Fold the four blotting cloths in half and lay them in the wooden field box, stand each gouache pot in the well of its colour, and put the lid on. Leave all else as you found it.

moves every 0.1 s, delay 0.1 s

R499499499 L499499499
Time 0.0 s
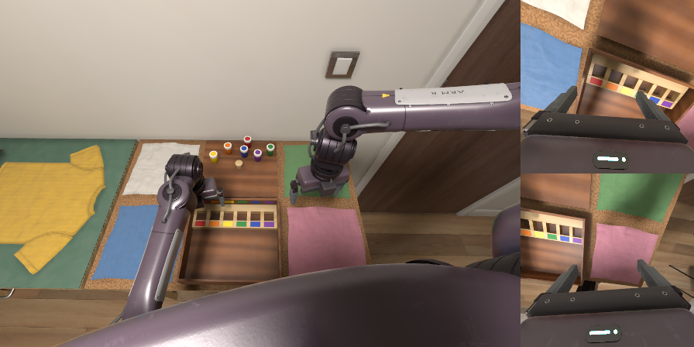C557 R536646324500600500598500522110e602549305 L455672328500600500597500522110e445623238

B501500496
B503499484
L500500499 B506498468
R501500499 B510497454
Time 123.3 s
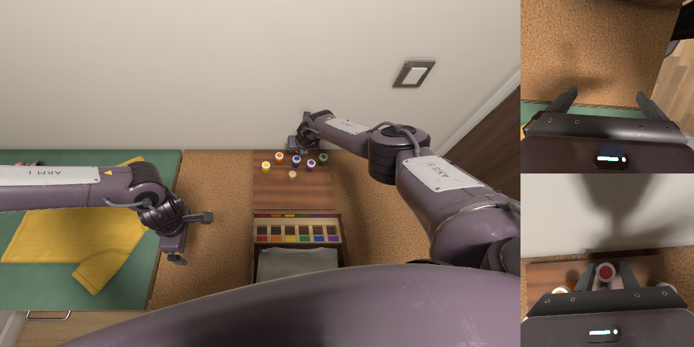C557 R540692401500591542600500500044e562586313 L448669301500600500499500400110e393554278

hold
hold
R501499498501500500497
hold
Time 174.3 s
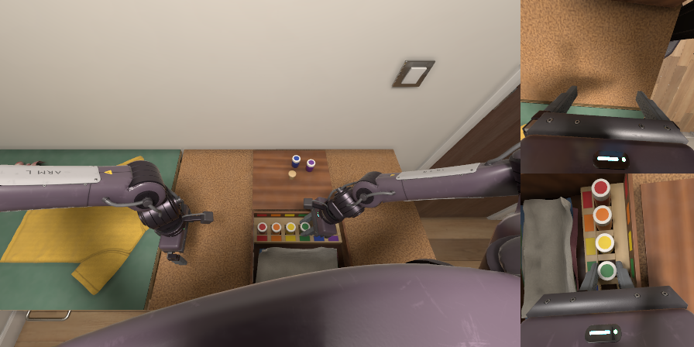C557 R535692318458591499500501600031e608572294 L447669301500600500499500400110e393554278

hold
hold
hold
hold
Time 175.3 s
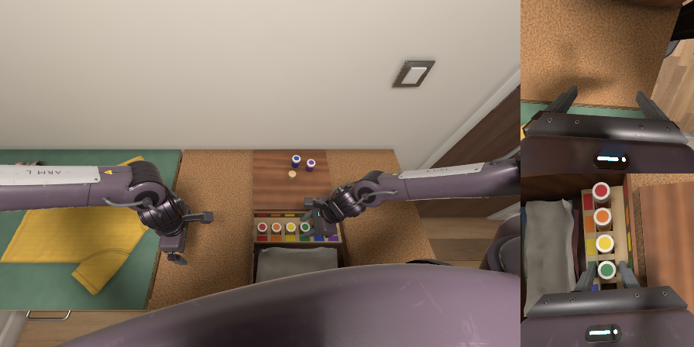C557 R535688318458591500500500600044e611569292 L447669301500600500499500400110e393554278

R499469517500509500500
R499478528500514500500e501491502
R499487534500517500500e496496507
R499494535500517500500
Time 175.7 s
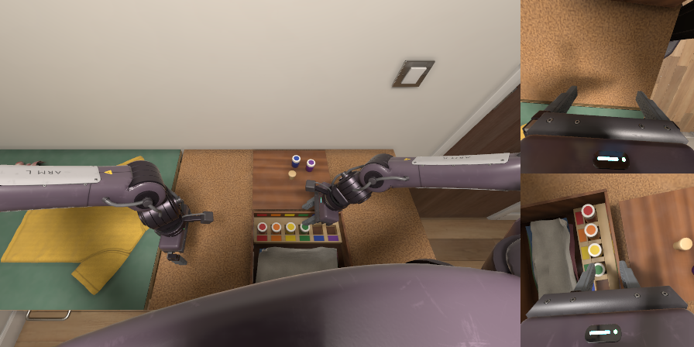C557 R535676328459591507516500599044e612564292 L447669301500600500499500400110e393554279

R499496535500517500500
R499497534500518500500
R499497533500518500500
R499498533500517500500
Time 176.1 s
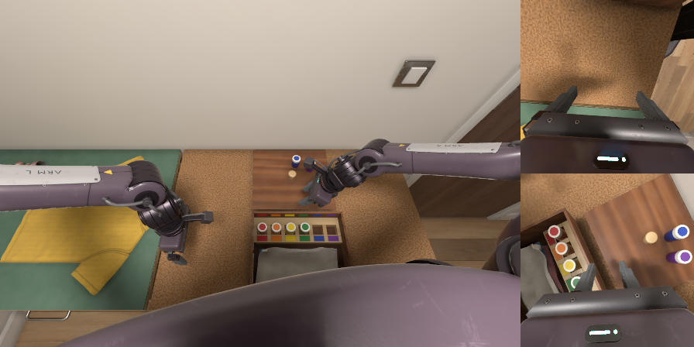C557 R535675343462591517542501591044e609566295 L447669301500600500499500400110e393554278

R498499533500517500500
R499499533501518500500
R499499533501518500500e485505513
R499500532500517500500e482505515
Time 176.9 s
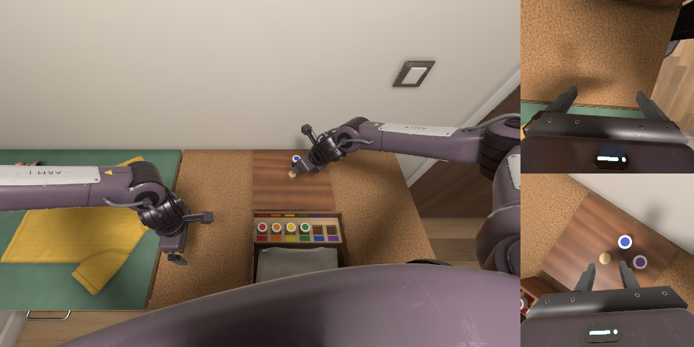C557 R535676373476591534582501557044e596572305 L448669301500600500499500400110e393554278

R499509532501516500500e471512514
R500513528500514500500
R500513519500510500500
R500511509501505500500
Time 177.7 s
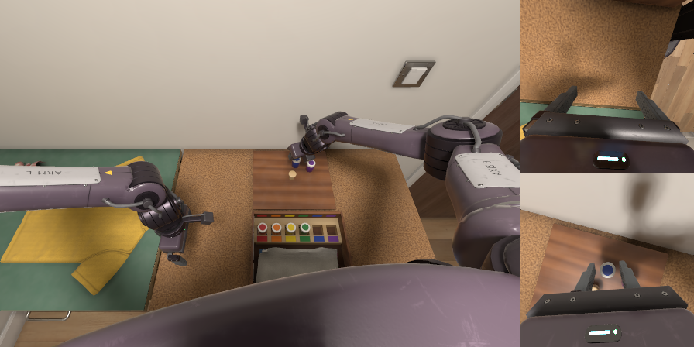C557 R535684388485591540594501534044e584578310 L448669301500600500499500400110e393554278

R499501499
R499504499
R500508499
R501511499500500499500
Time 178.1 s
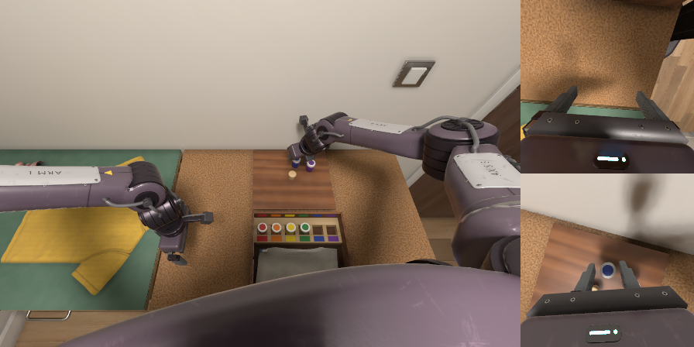C557 R535685388485591540594501534044e583580310 L448669301500600500499500400110e393554278

R500512498
R499511498
R500508499
R499505499
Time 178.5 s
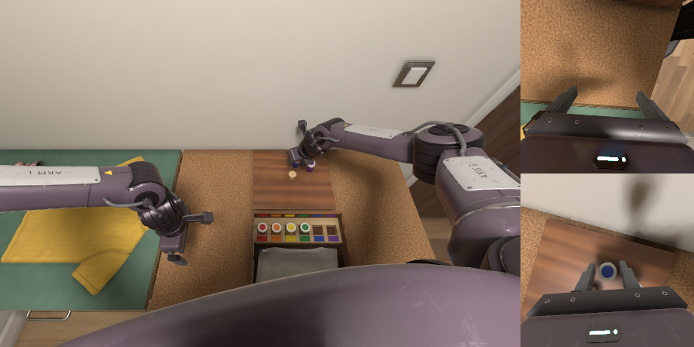C557 R535691388486591539594500534044e579583310 L448669301500600500499500400110e393554278

R500502499
hold
hold
hold
hold
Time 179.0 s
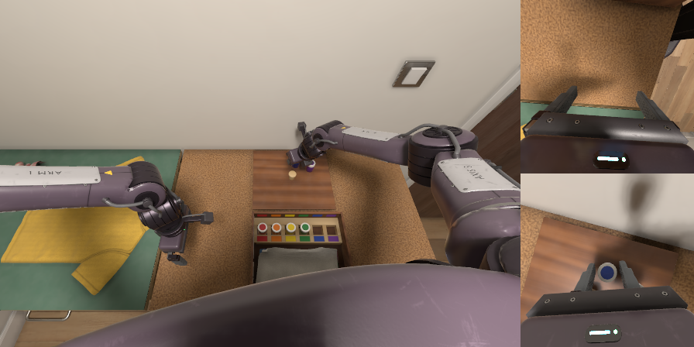C557 R535692389486591539594500534044e579583310 L448669301500600500499500400110e393554278

R500498498
hold
hold
hold
R500499498500500500497
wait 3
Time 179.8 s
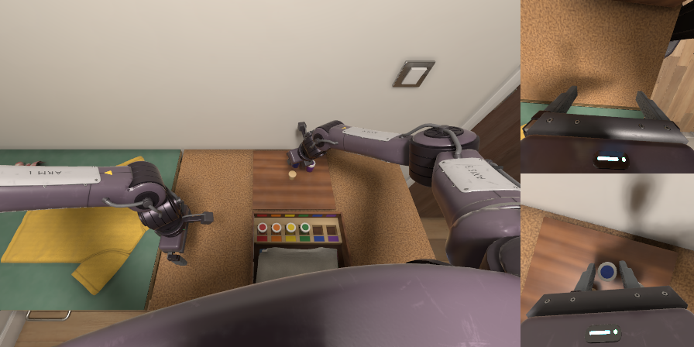C557 R535692388486591539594500534041e579583310 L448669301500600500499500400110e393554278

R500499499500500500497
hold
R500498499500500500497
hold
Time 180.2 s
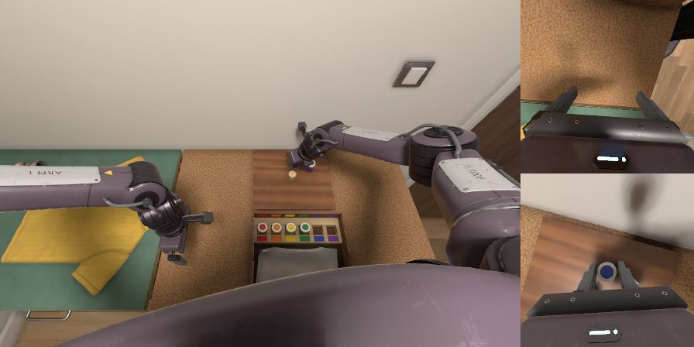C557 R535692388486591539594500534035e579583310 L448669301500600500499500400110e393554278

R500498499501500500497
hold
R500499498500500500497
hold
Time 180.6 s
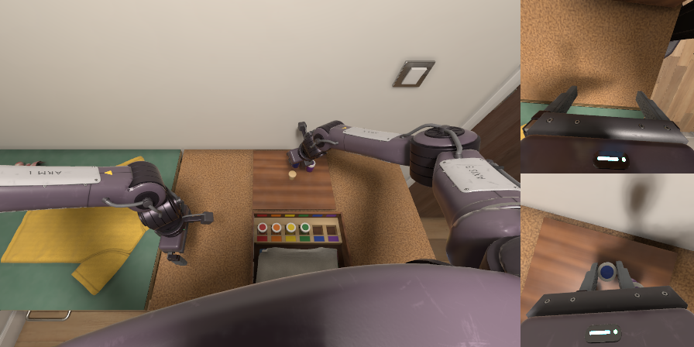C557 R535691388486591540594500534031e579583310 L448669301500600500499500400110e393554278

R500499499500500500497
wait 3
R500494498
R500486498
R500473498
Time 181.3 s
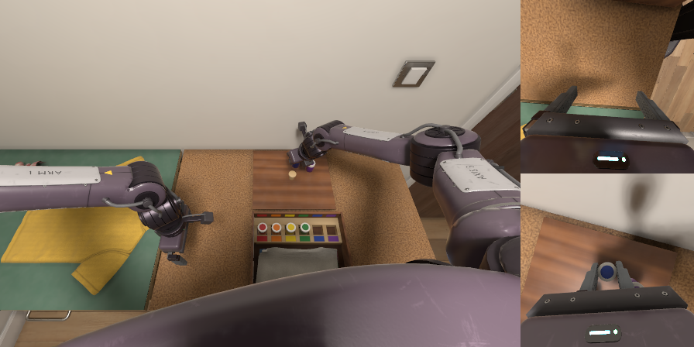C557 R536690388486591540594500534031e581582309 L448669301500600500499500400110e393554278

R500464494500499500500e517479502
R501464484500494500500e524478497
R503471473500489500500e529483490
R505483466500485500500e528487487
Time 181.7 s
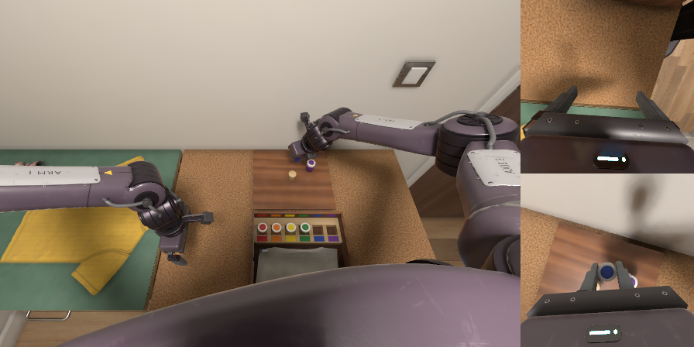C557 R536676384484591539592500540031e593573307 L448669301500600500499500400110e393554278

R505492464500483500500e524489487
R506497465500482500500
R505497467500482500500
R505498466500482500500
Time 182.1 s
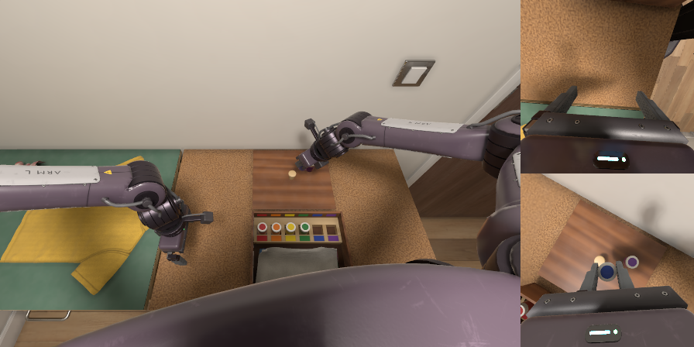C557 R538672369474591534579499562031e603568300 L447668301500600500499500400110e393554278

R506499466500483500500
R506499465500483500500
R505499465500482500500
R506499465500482500500
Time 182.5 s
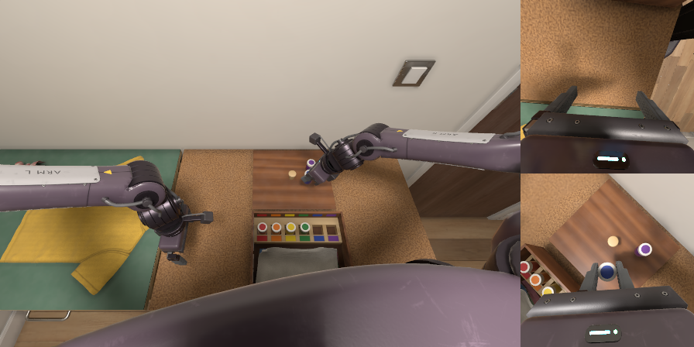C557 R541672354466591526559499580031e611565293 L447668301500600500499500400110e393554278

R506500464499483500500
R505500464499483500500e508492491
R505501464500482500500
R506501464500482500500
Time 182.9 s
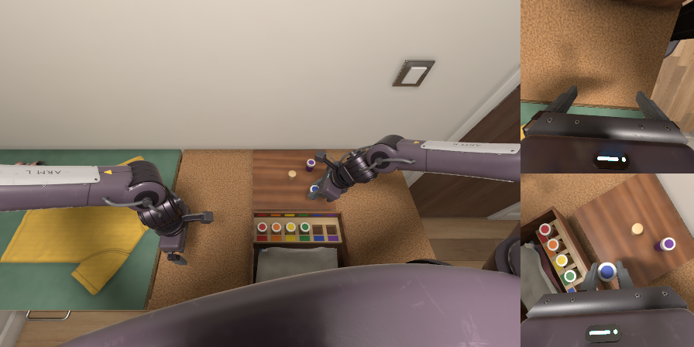C557 R543673339461591515536500593031e615562288 L447669301500600500499500400110e393554278

R506503463500483500500
R505504464500483500500
R505508465500483500500
R504519474500488500500
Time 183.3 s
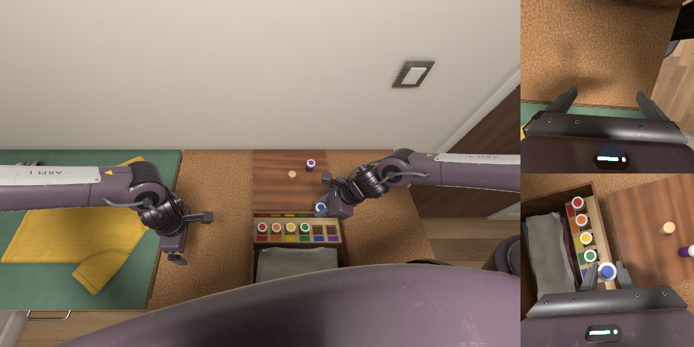C557 R546675323458591504510500600031e618561284 L447669301500600500499500400110e393554278

R502529485500493500500
R500527492
R499517497
R499507499500500500500
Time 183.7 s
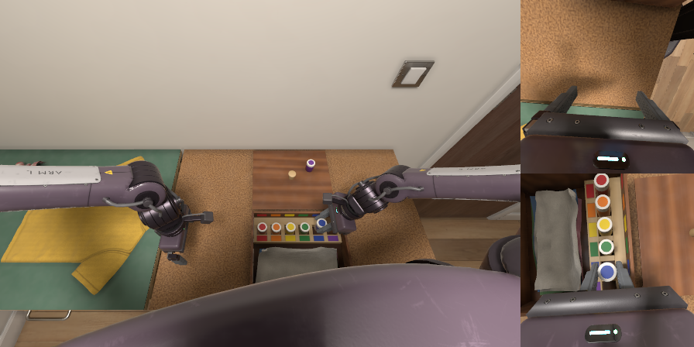C557 R547686317458591500500500600031e615566286 L447669301500600500499500400110e393554278

hold
hold
hold
hold
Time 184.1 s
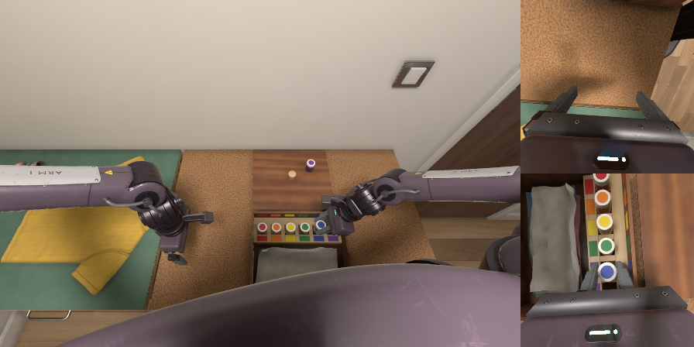C557 R547687317458591500500500600031e615566287 L447669301500600500499500400110e393554278

hold
R499499500
hold
hold
R499499499
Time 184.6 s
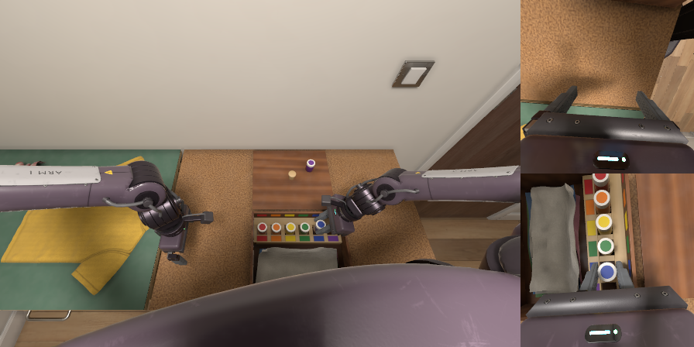C557 R547687318458591500500500600031e615566287 L447669301500600500499500400110e393554278

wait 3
R500500499
R500501499
R499501498
R499502498
R499502499
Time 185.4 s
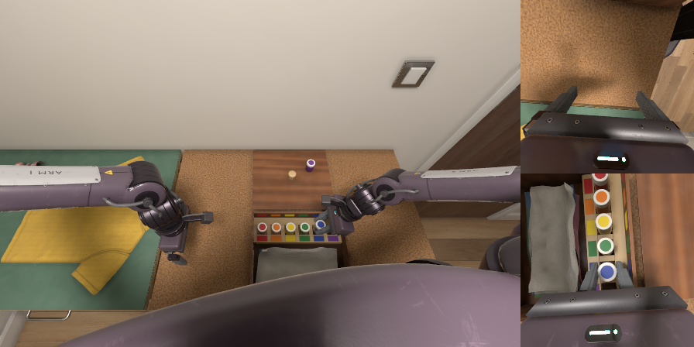C557 R546688318458591500500500600031e615567287 L447669301500600500499500400110e393554278

R500502499
R500501499
hold
hold
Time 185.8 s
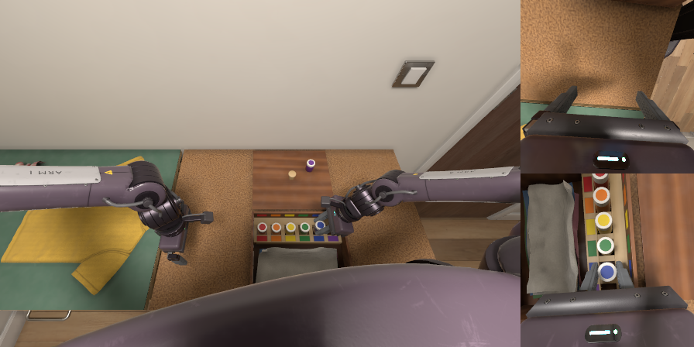C557 R547689318458591500500500600031e614567287 L447669301500600500499500400110e393554278

hold
hold
R500500498
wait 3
R499500499e497500505
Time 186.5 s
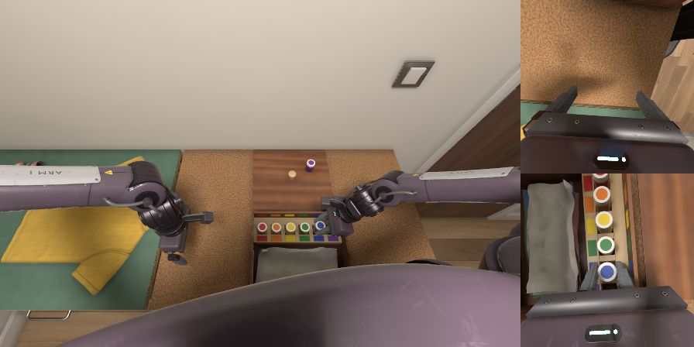C557 R547689317458591500500500600031e614567287 L447669301500600500499500400110e393554278

R499502499
R499503499
R500504499
R499504499
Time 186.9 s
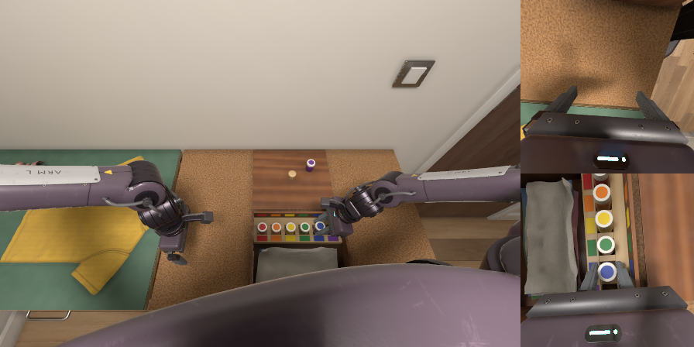C557 R547690317458591500500500600031e614567288 L447669301500600500499500400110e393554278

R499503499
R500502499
R500502499
hold
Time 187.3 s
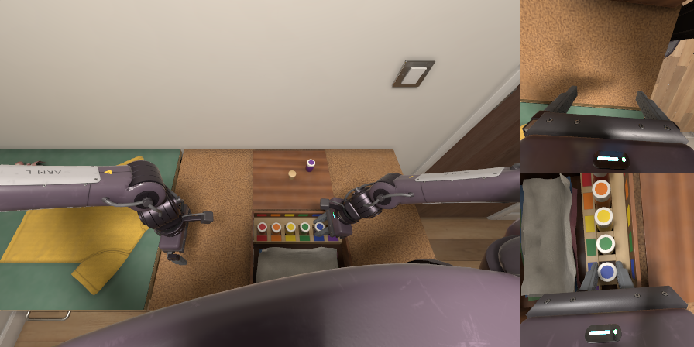C557 R547692317458591500500500600031e613568289 L447669301500600500499500400110e393554278

hold
hold
R499499499500500500513
hold
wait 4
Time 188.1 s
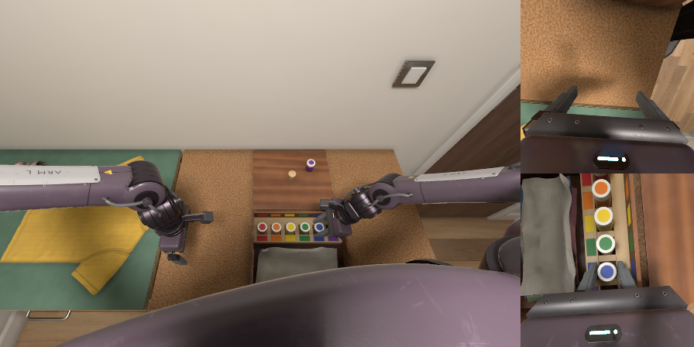C557 R547692317458591500500500600044e613569289 L447669301500600500499500400110e393554278

hold
hold
R500493499
R500486499
R500475502501501500500
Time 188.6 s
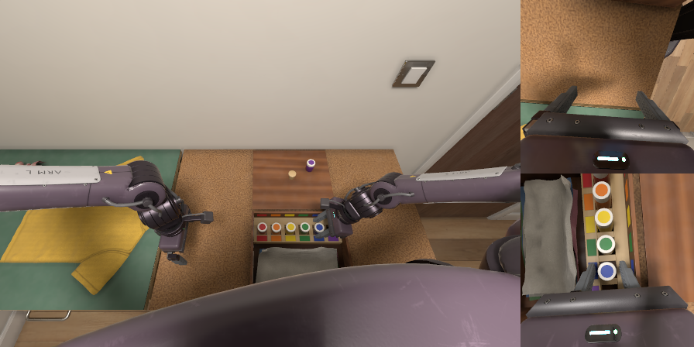C557 R547689317458591500500500600044e614567288 L447669301500600500499500400110e393554278

R499467506501503500500
R499470516500509500500
R499478527499514500500
R500487533499517500500
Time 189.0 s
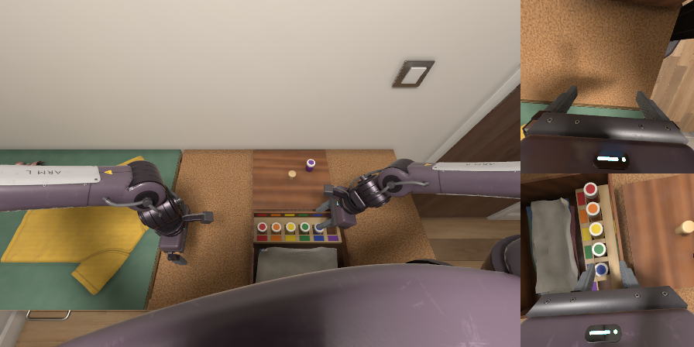C557 R547677325458591506513500599044e617562285 L447669301500600500499500400110e393554279

R500493533500517500500
R500496531500517500500
R500497530500518500500e493503510
R501498530501518500500e492501512
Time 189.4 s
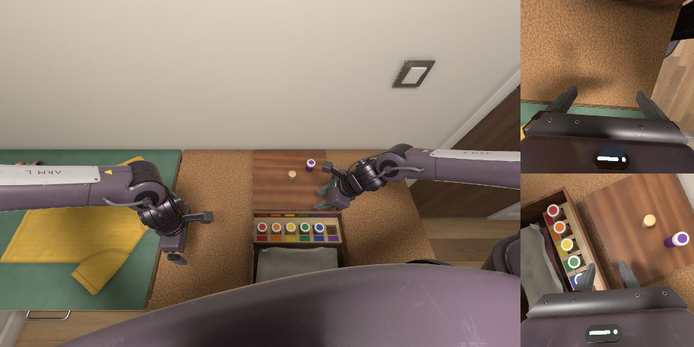C557 R547675339461591516539501592044e615563287 L447669301500600500499500400110e393554278

R500497531501517500500e491503512
R501498530500517499500
R500499530500517499500
R500500530500518500500
